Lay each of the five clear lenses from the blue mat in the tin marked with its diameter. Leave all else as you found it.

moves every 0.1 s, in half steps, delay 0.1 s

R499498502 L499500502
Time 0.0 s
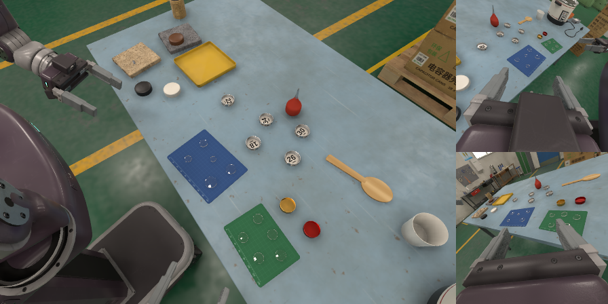C561 R482626254532529590590521462094e449546223 L422611352583545468471487405094e374516373

R499500502
R501502506497498505500
R505506510494496513500
R509510520492494521500
R512516526487492527500e532478516 Le498500499
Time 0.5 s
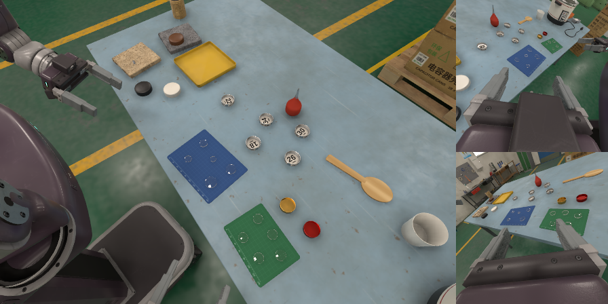C561 R483627256528533590589526463094e451544225 L422611352583545468471487405094e374516373

R513518535481492533500
R515520540476492537500
R513520546470492540500
R511518550464494538500
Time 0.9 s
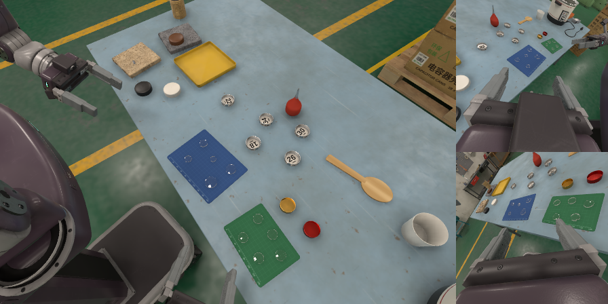C561 R486632264511552585583543463094e460537234 L422611352583545468471487405094e374516373

R509516553457498537500
R508512555452502534500
R507506556449506527500
R504496557447512516500 L498498499
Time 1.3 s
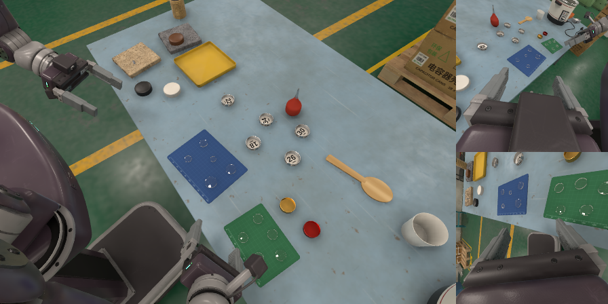C561 R488635275493577563570549448094e463527251 L422611352583545468471487405094e374516373

R499488557446514506500
R497478557450518497500
R497468557458520487500
R494460558466520478500
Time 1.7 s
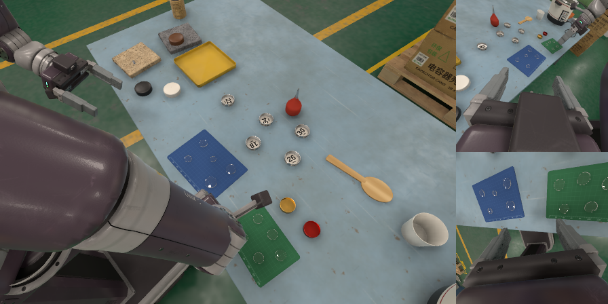C561 R488633288496595530561526425094e457514268 L422611352583545468471487405094e374516372

R491452556476520470500
R489446555486522467500
R484442554494520465500
R484442551503516466500e448456529
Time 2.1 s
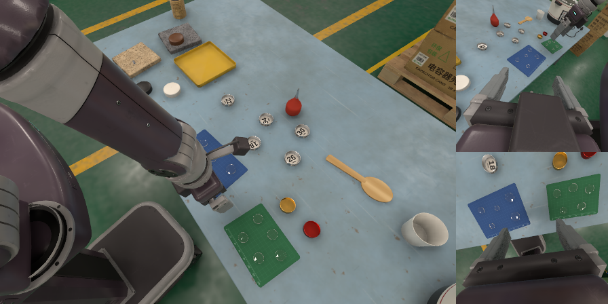C561 R486622300522597512552499414094e451499281 L422611352583545468471487405094e374516372

R483442546509514468500e425476499 Le501500503
R478444538514512471500e434480491
R477446535517510473500e452478493 Le501500506
R481454530518508479500
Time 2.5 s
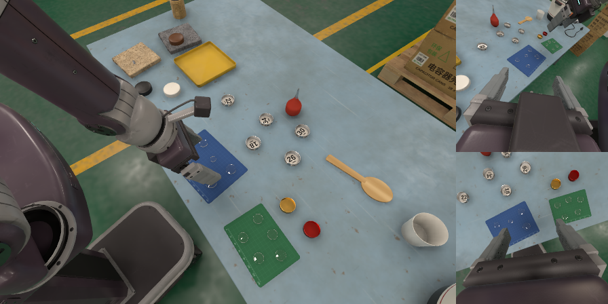C561 R482608310549586516541494409094e437494281 L422610352583545468471487405094e374516373

R483464523517504485500
R488472516514502490500
R492482509509502494500
R496492502
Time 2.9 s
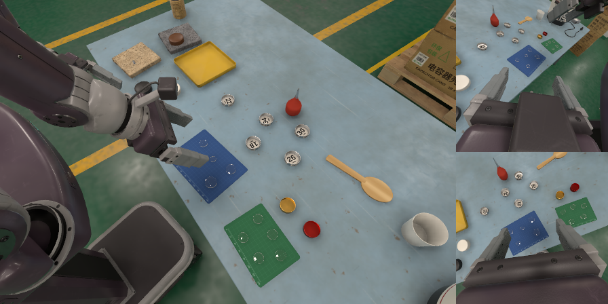C561 R479602314556579523538499408094e432493277 L422611352583545468471487405094e374516373

hold
R500498500
hold
hold
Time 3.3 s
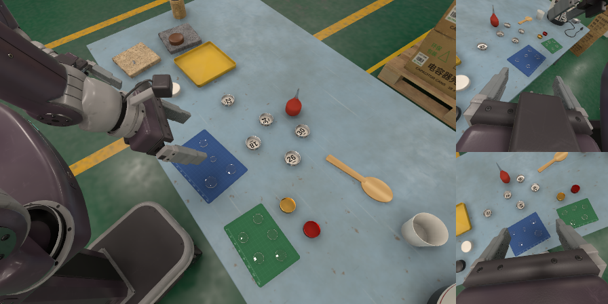C561 R479602314557579523538500407094e431493277 L422611352583545468471487405094e374516373

hold
hold
R499498497
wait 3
R501514498
R504532500
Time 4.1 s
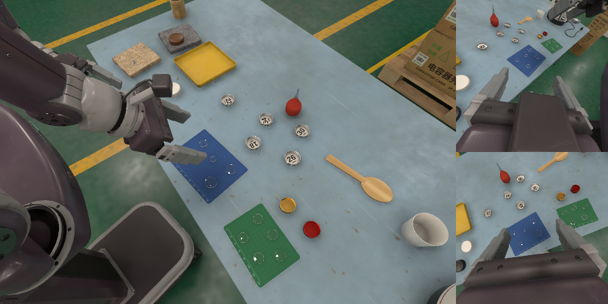C561 R479604314557579523538500407094e432493278 L422611352583545468471487405094e374516373

R507552500e534532548
R508570498501500498460
R509586501501500498460
R509598501500500500474
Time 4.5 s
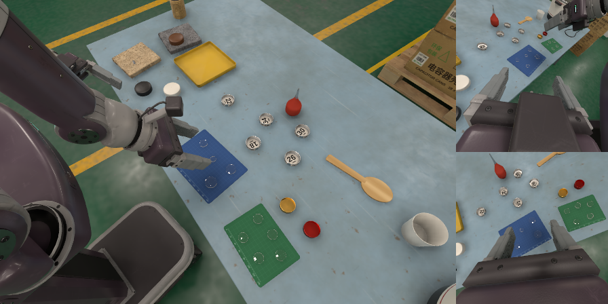C561 R481617315557579523538500407054e440504290 L422611352583545468471487405094e374516373

R508602498
R508600498
R506594499
R506588499
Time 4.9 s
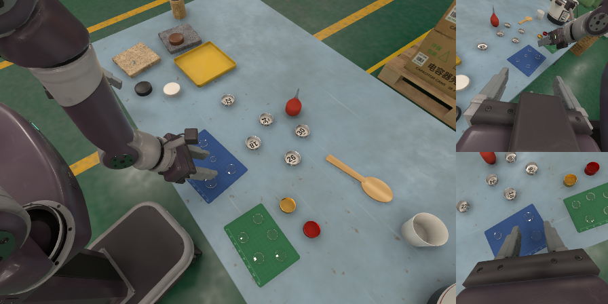C561 R483639315557579523537499407048e450524302 L422611352583545468471487405094e374516373

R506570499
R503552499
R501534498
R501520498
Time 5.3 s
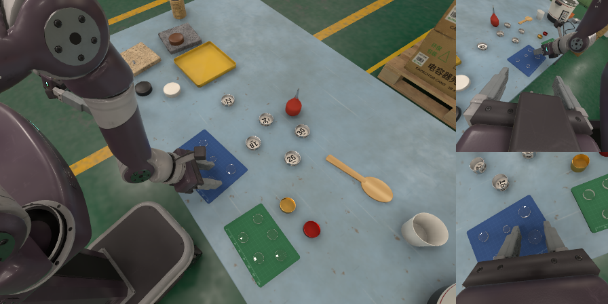C561 R485652315557579523537500407048e454537306 L422611352583545468471487405094e374516373

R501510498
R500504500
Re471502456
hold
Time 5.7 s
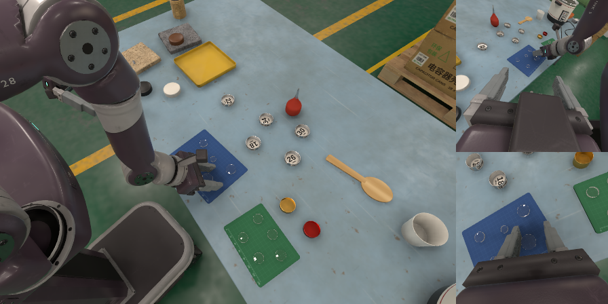C561 R485653315557579523538500407048e455539307 L422611352583545468471487405094e374516373

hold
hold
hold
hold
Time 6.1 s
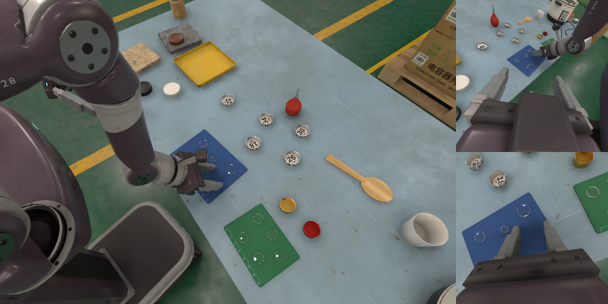C561 R485653315557579523538500407048e455539307 L422611352583545468471487405094e374516373

R486494507
R472492518e461492506 Le502500501
R462494526503500499500e448496507
R459498526e451500506 Le500500500
